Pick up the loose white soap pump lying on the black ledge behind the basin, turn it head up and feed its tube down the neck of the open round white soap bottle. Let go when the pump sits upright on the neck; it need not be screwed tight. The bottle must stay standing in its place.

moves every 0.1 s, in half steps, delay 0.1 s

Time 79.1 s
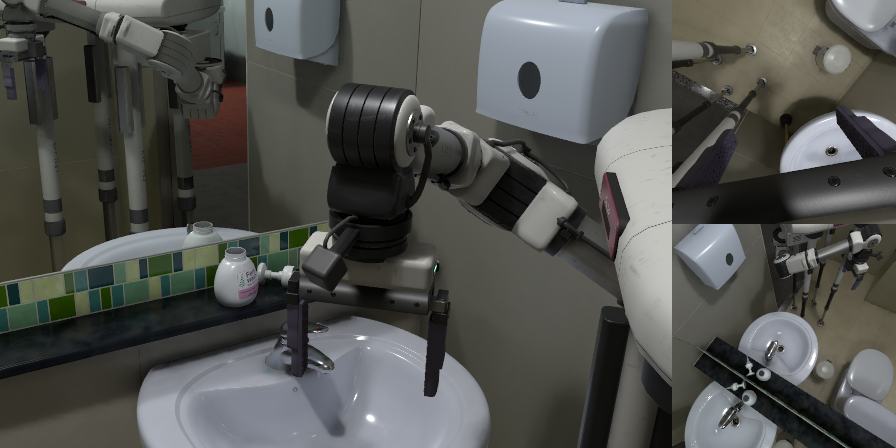C520 R510594406500600500402500522110e551570479

hold
R500498500495498496500
R499496502486494492500
R496492505474490485500
R495486506461486479500
R496476509450482473500
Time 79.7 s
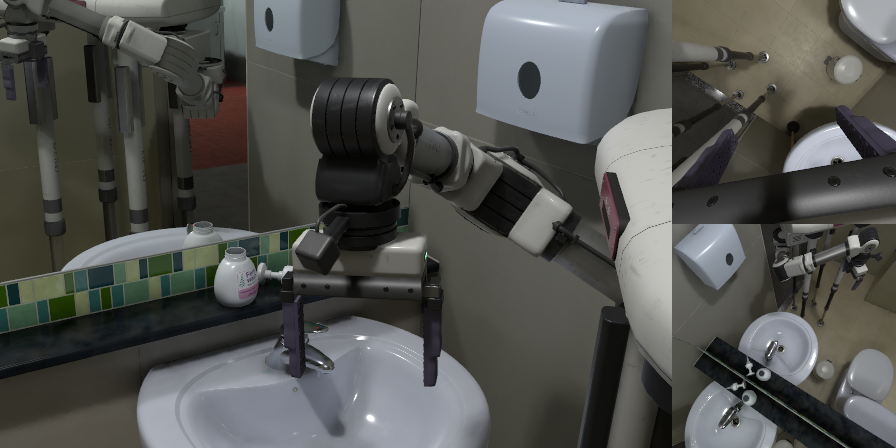C520 R510593406507599488402509516110e550573481

R496470512441480471500
R496466515439480472500e497556535
R497462518438480473500e499556532
R499456522436482475500e493560522
R499454524435482474495
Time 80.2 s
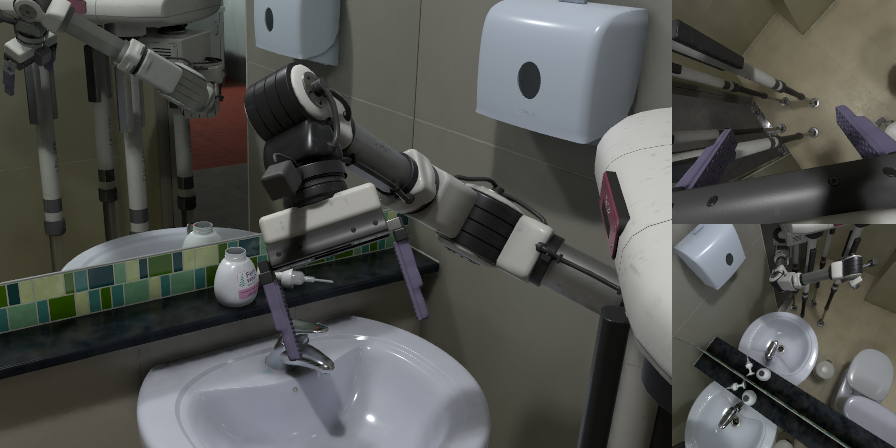C520 R509584410535577446407534487110e548587489

R500452530436482472500
R501450536436482472492
R503450540438480473500
R501450546438480473488
R501452553439478472500
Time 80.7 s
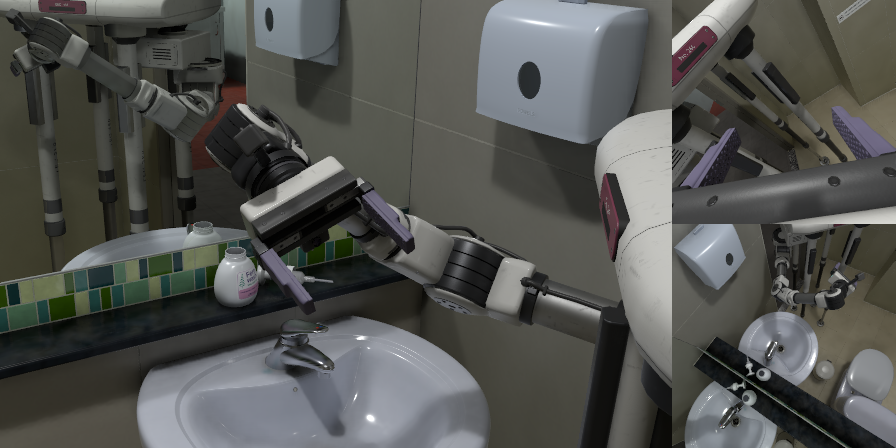C520 R509572419558528424420537453098e545605490

R500456560439476472497
R501460566440472473500
R499462572440470473496
R497466578441466476500
R497474585441464479496
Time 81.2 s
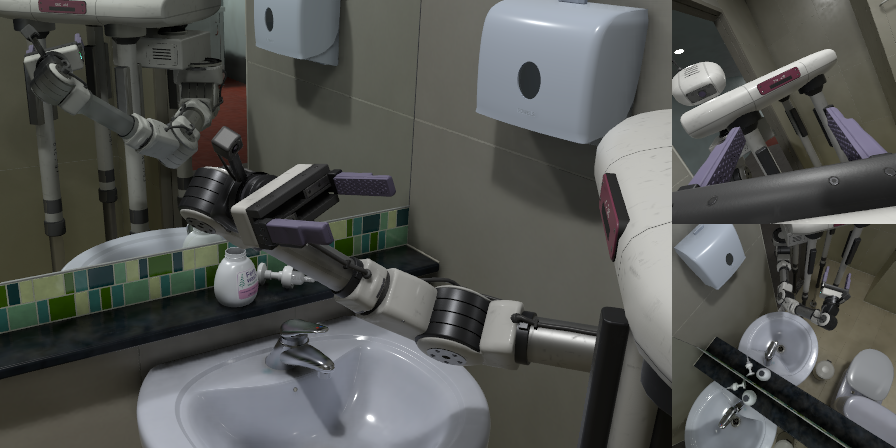C520 R509561435575475438442520421091e542621485

R496480589442462481500
R494486595442462481496
R492492601441460486500
R491502606442458491496
R490508607441458496500
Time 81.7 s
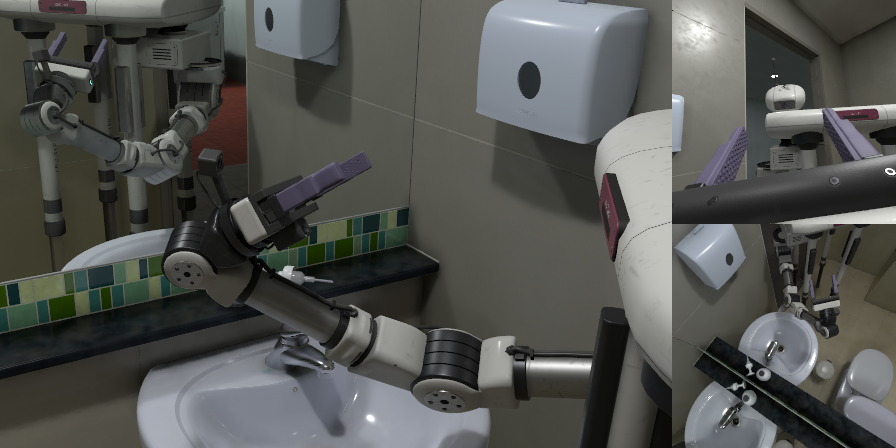C520 R507558460581443486471481406079e540633475

R488518610440460497496
R486524612440462500500
R485532614439462505496e491510451
R485538614438464509500e490504443
R485544614437466511496e489498442
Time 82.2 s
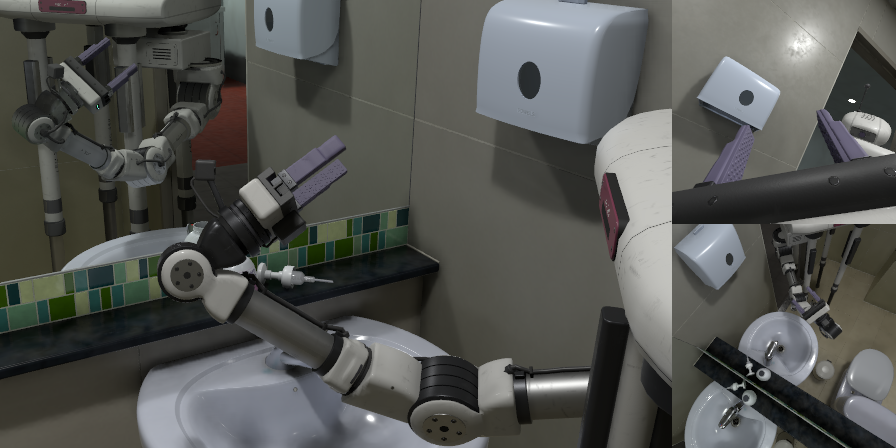C520 R503564488577451541500436423071e538637465

R484552612436468512500e491490456
R483556610436468512500e489484457
R483562607435468514500e492480464
R484568602435470514500
R483572600435472517500
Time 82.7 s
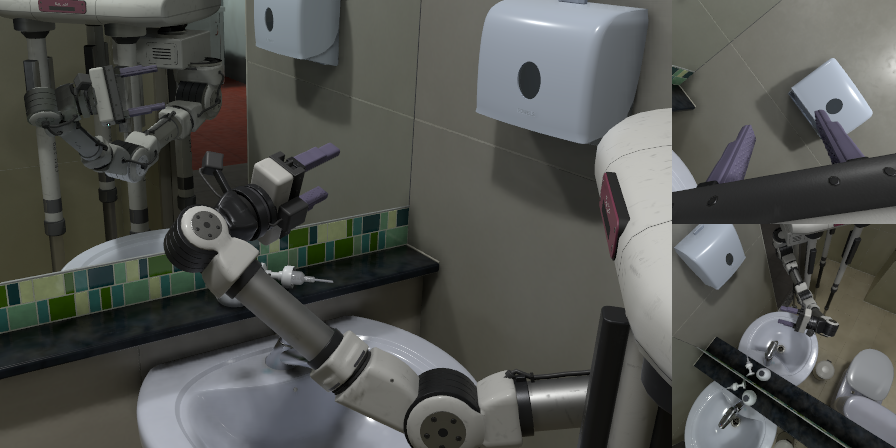C520 R499579515563492577523407471067e536635453

R480576597435470517500
R481578593437470518500
R480580590436470519500
R482582588437470521500
R481580586439468522500
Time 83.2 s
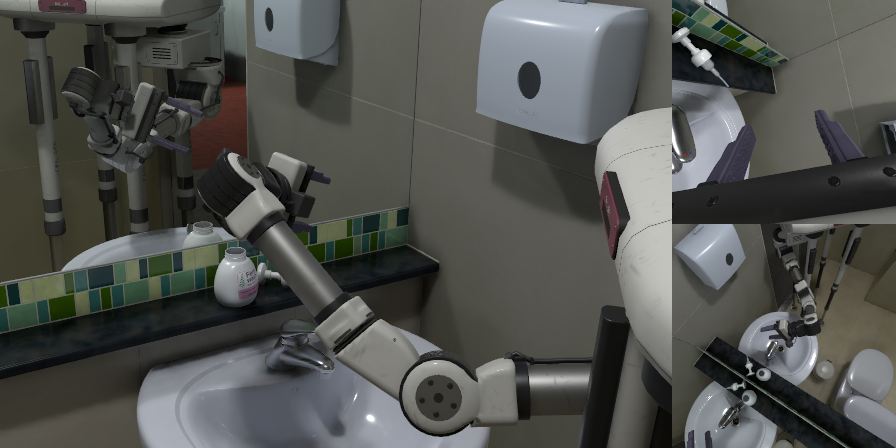C520 R494600538540544580536412531067e534627454

R482582581442466524500
R480580580442464527500
R482580581444464528500
R482576581447462531500
R483572577453462533500
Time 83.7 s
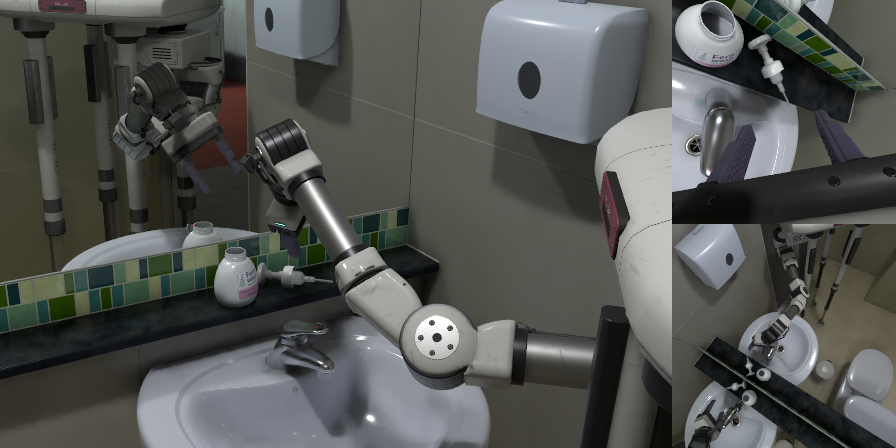C520 R488621558506584555533447578067e535618464

R485564571458462533500
R490550557467468528500
R495532541476478519500
R496516522487486510500
R499504512495494506500
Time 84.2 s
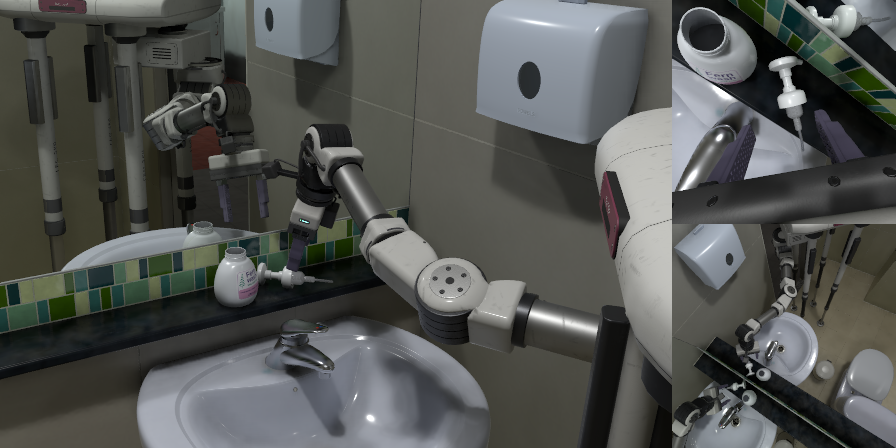C520 R485634572476594525518479596067e540611482

hold
hold
hold
R497506510498500499494
R492518521497500500493
R487536528493500502500
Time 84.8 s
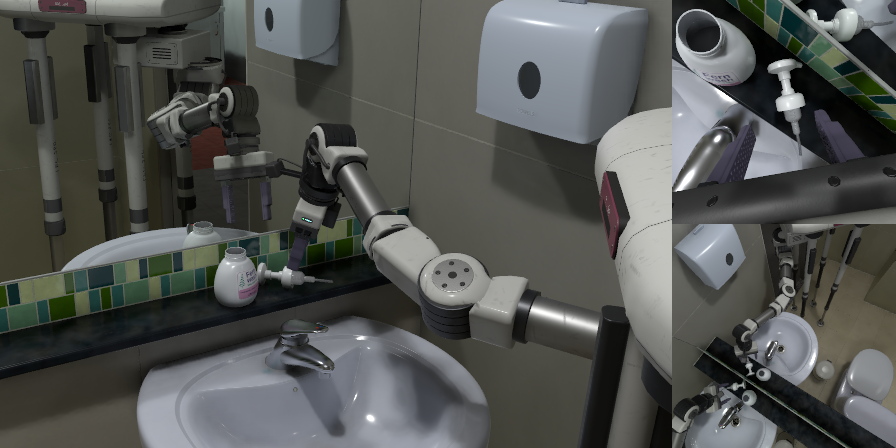C520 R484635573474594524517480597067e542610485

R481550526490500503500
R482554521493500502500
R485550514496500502500
R488540506
R491528506
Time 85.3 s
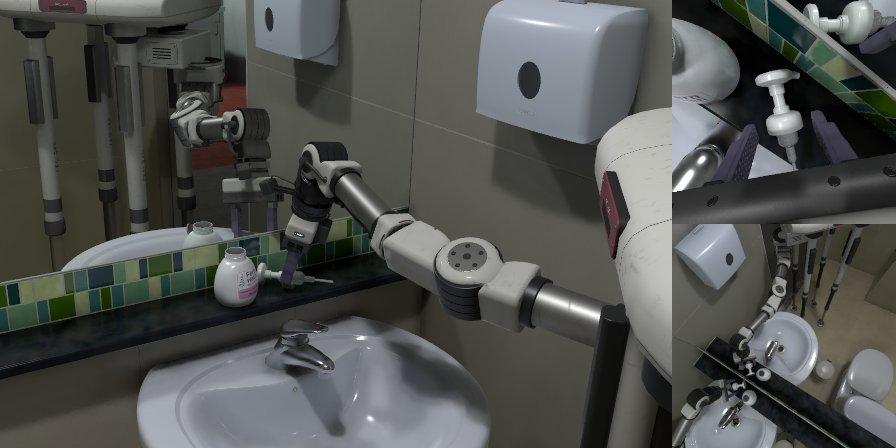C520 R481646579473594518517486597060e548609496

hold
R499504502
R500500500
R500500500500500500460
R500500500500500500460
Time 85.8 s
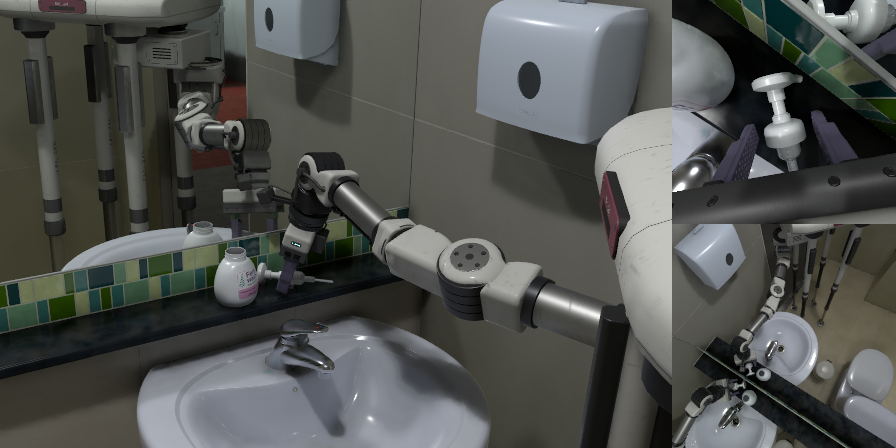C520 R479650579473594518517486597060e549610498

R500500500500500500460
hold
R500500500500500500460
R500500500500500500490
R500500500500500500490
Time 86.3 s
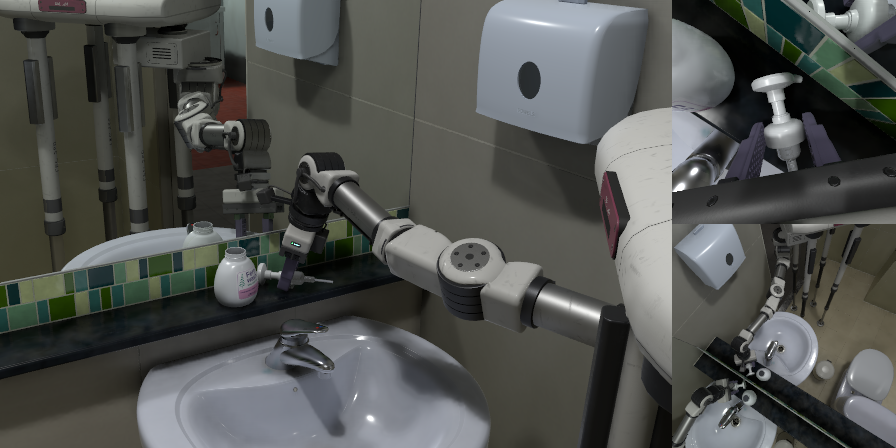C520 R479650579473594518517486597041e549610498

R500500500500500500490
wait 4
R501484498
R500468497503502502500
R500454497508508509500
R498454496515516514500
R495456496518520519500
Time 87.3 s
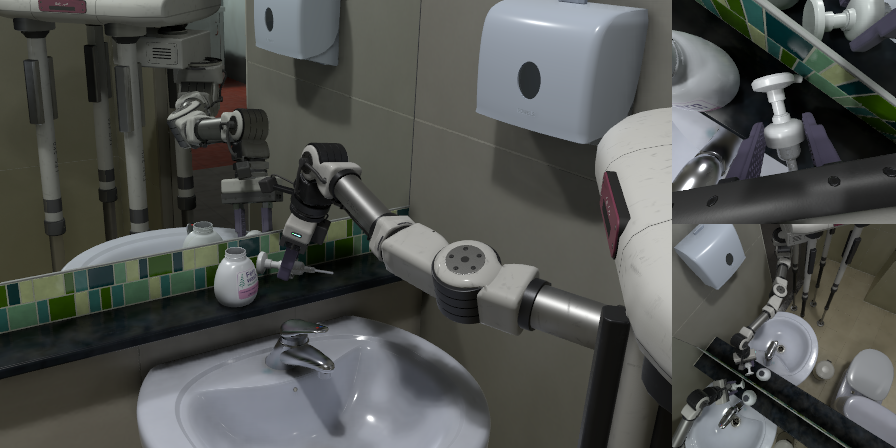C520 R479643579470593523521484596041e547610494

R495458496520522520500
R497460498522524521500e471538436
R495460496522524521500
R494462495523524522500
R494460495523522522500
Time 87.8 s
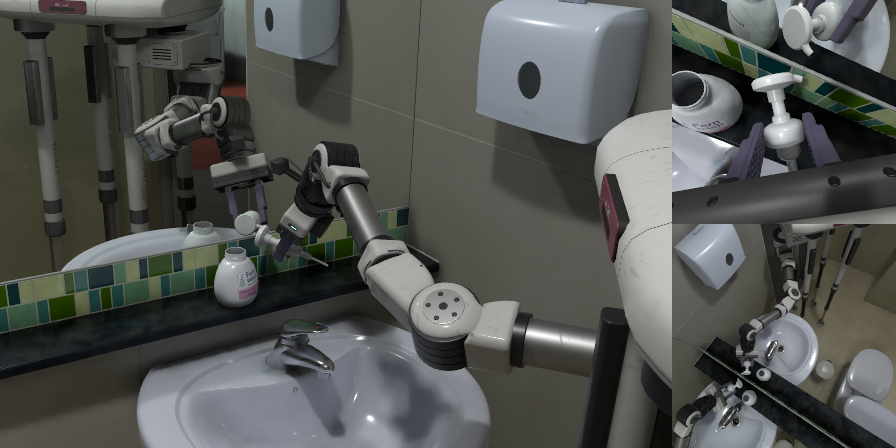C520 R478633578461580545544473586041e538617477

R494462495522522521500
R492462497522524521500
R491462496520524523500
R490462493523524522500
R490462493523522522500
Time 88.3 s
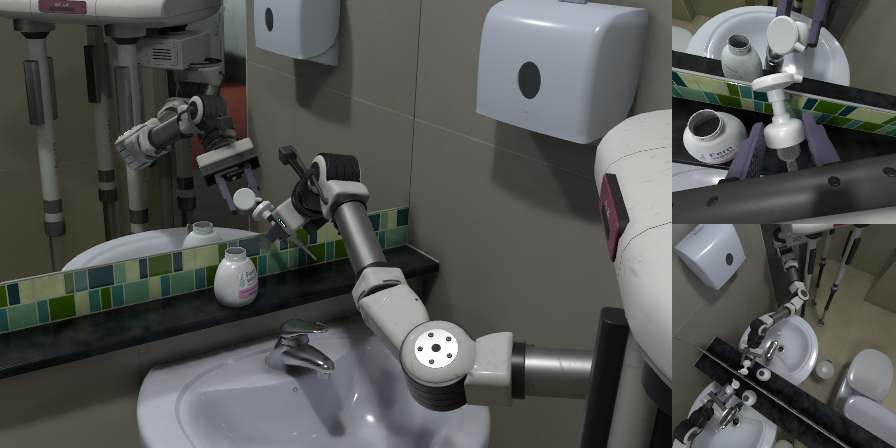C520 R477623577458562566565470569041e535624464

R488464493523522522500
R488464493520524523500
R484464491520524523500
R483464492522524521500
R483466492523522522500
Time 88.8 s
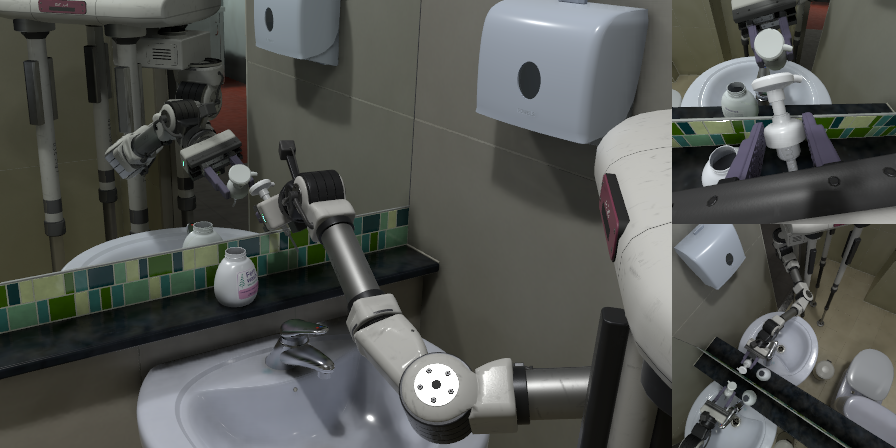C520 R474614575464540584583473548041e535631456

R480468493523522522500
R479470492523522522500
R478472493520524523500
R478476493520524523500
R475478494520522523500
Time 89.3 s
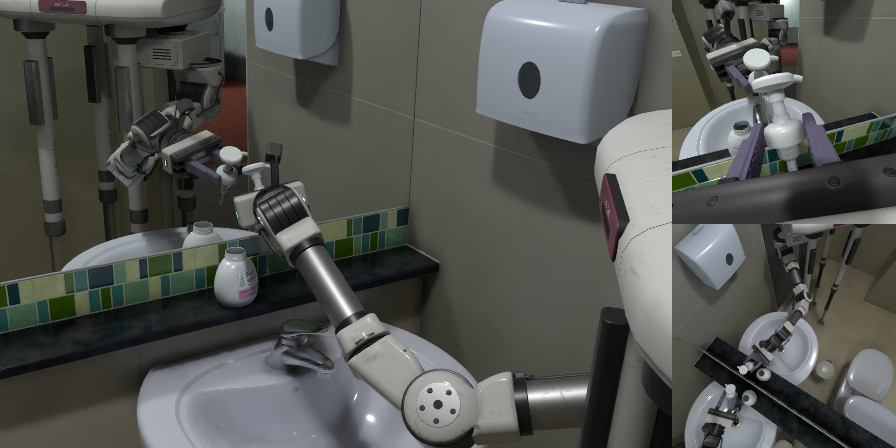C520 R469607573477518596595483526041e536636456

R472482494523522522500
R469486495522520521500
R468490496518518519500
R470494500512512514500
R472498501506508509500
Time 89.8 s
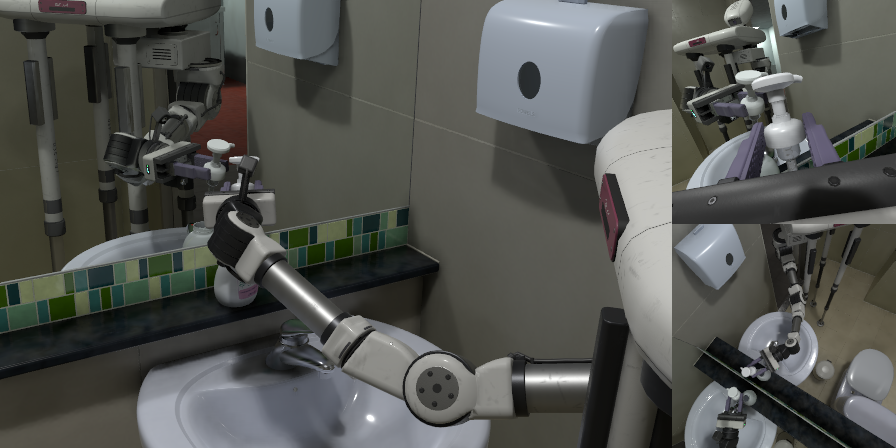C520 R461602572494498600600497506041e537634466

R482500501
hold
R500500500500500500500
hold
hold
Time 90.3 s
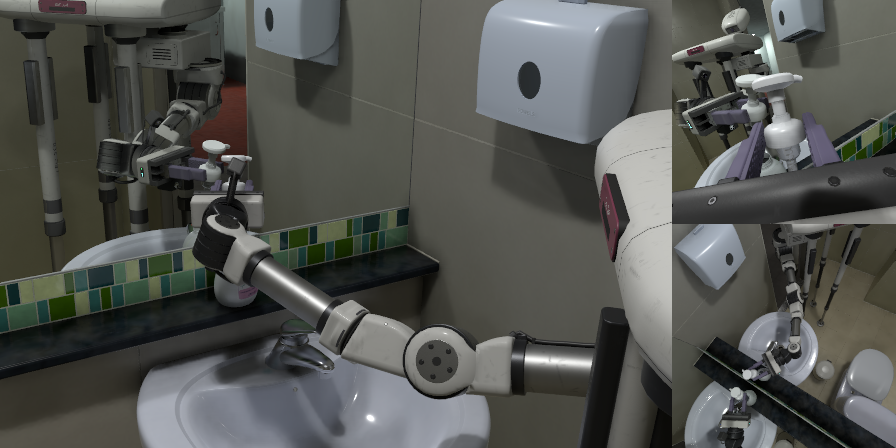C520 R458602572497496600600500503041e537627471

R502514501502500501500
R503528500
R504546495500500503500
R503552490
R502558487
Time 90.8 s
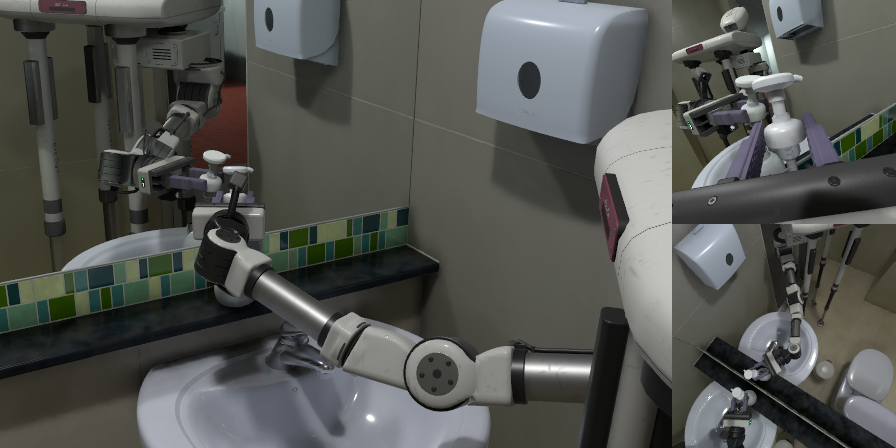C520 R459609572497496600600501503041e538631470

R500558487
R500554487
R500546487
R500536490
R500528493
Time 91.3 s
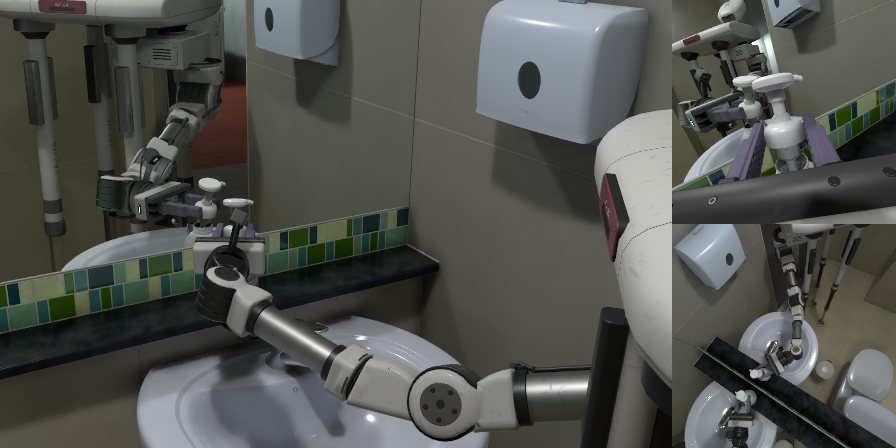C520 R459622569497496600600501503041e539639468

hold
hold
R502500501
hold
hold
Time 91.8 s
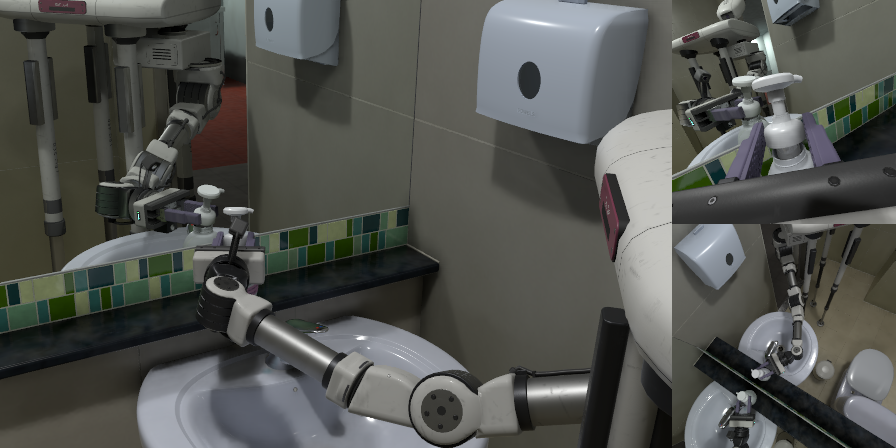C520 R459624568497496600600501503041e540641467

hold
R500504500
R500508500
R500510500
R498508499
R500504497
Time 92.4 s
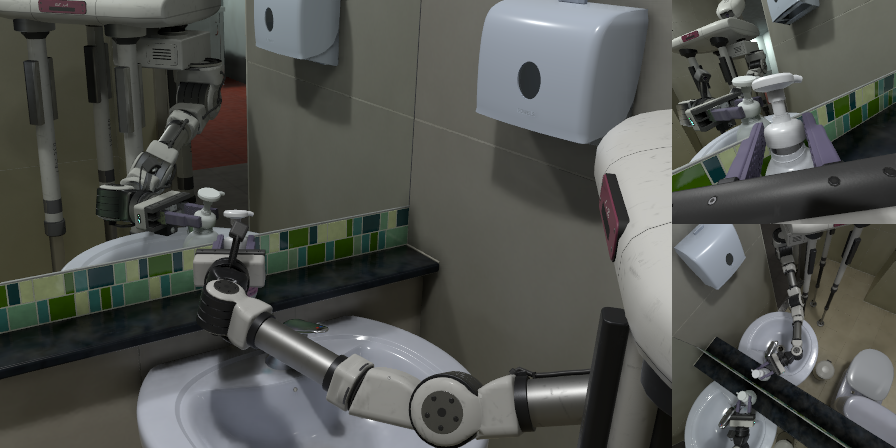C520 R459626568497496600600501503041e540642467

R499502494
R498500493
R496500495502500501500
R500500497504500501500
R504502498506500499500
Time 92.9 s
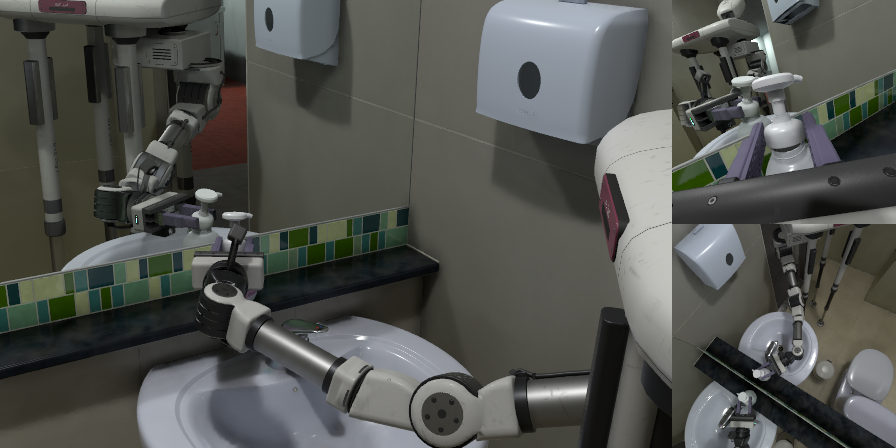C520 R459626567497495600600502503041e540642467

R502502497510500500500
R498500496514500501500
R497502498519500502500
R498504499522498501500
R501504498522498501500
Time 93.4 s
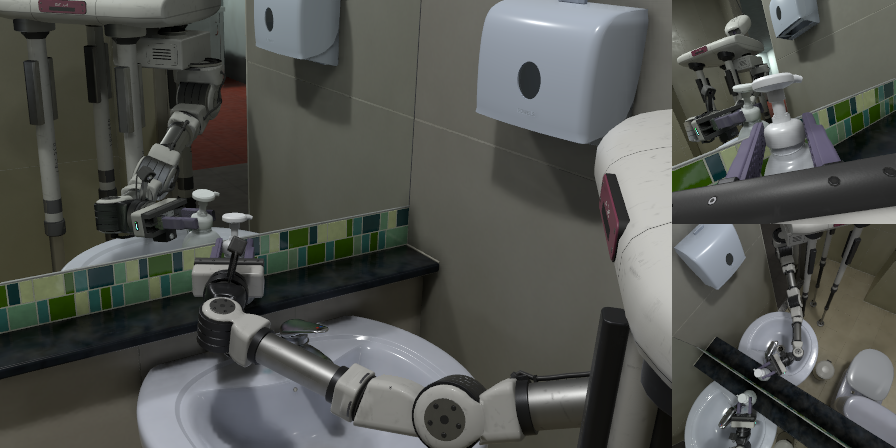C520 R459627566497484599600502503041e541644468

R502504501520500500500
R500504503513500500500
R499506502507500500500
R499506502
R500506500
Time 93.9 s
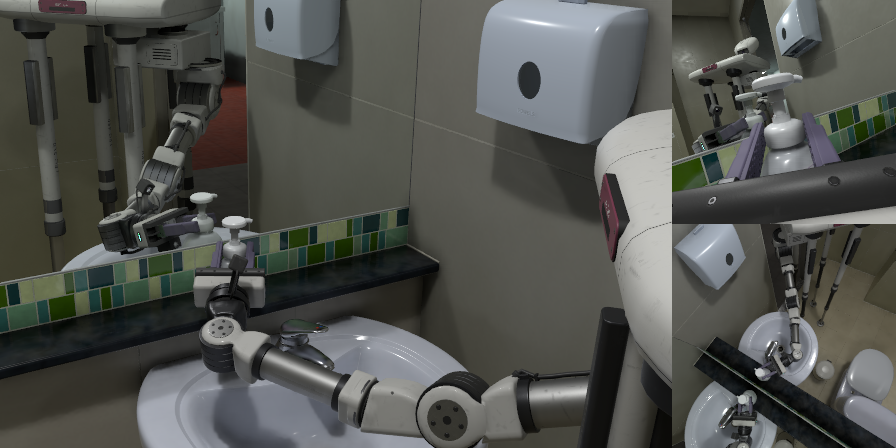C520 R459628567497471596600501504041e543646472

hold
hold
hold
R500508500500500500517
hold
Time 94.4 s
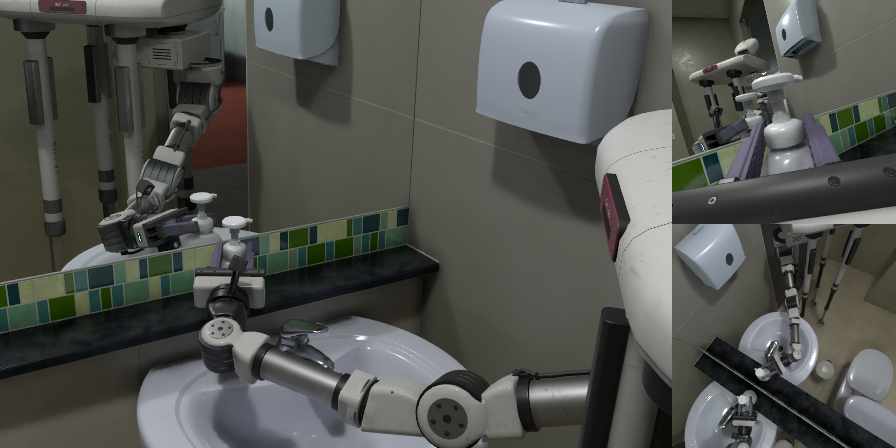C520 R459628567497471596600502504041e543646472

hold
hold
R500498500
hold
R499496494
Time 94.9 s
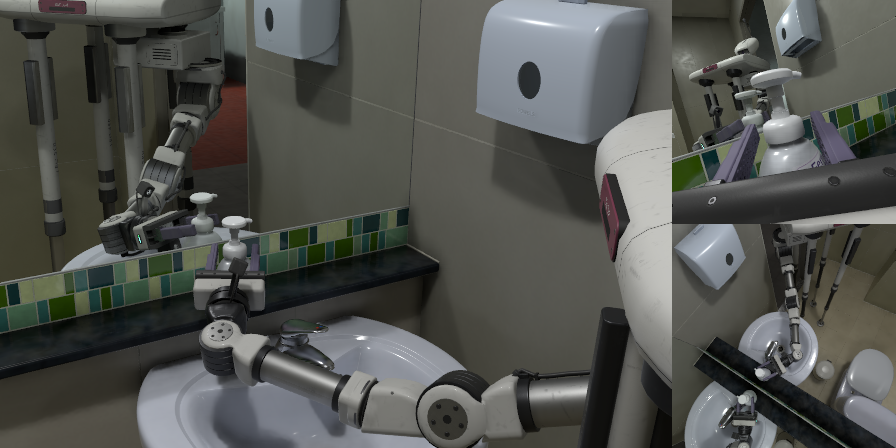C520 R459629567497471596600502504058e543646472

R500492483
R501484466500500500503
R503476450
R504462438500500500517
R506450432
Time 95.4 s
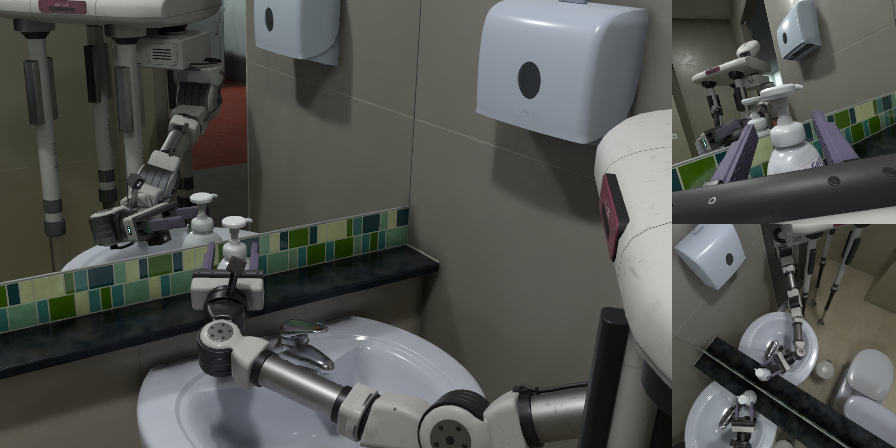C520 R459625559497471596600502504068e543650467

R506442435500500500505
R506444445
R504452461
R504464475
R504478485
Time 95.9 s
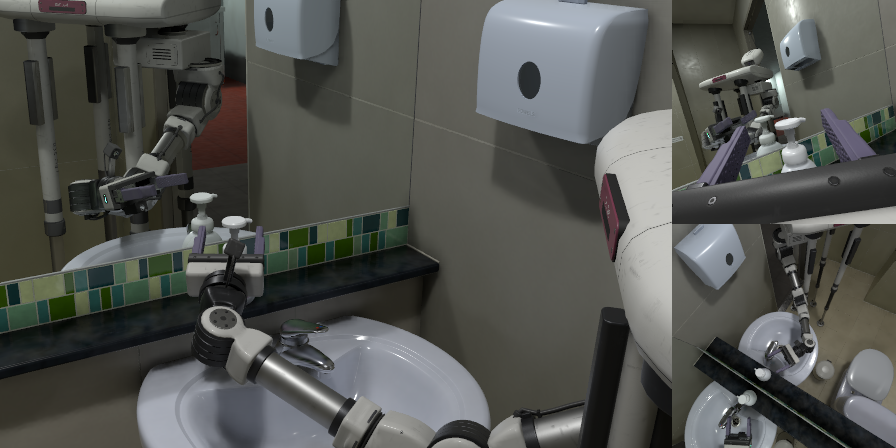C520 R461612546496472596600501504080e543654456

hold
hold
hold
hold
hold
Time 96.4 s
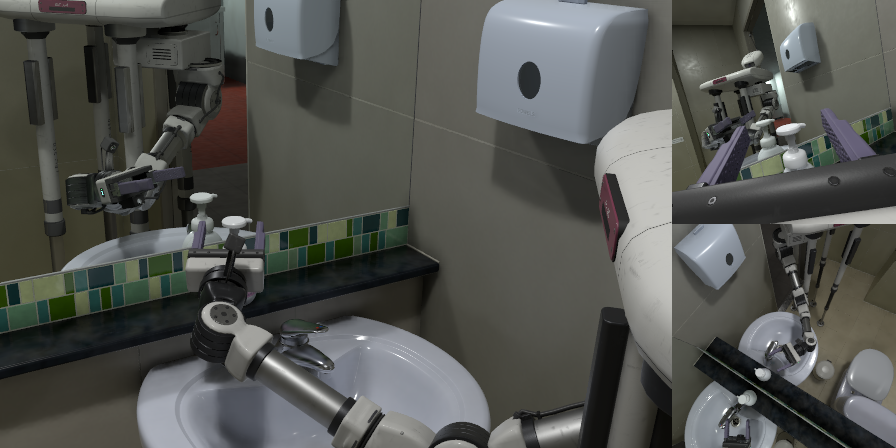C520 R461610544496472596600501504080e543654455

hold
hold
hold
hold
hold
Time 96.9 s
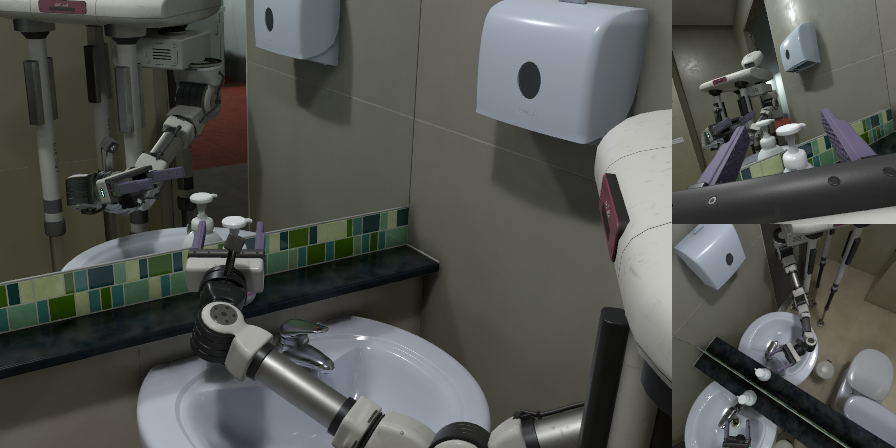C520 R461610544496472596600501504080e543654455

done
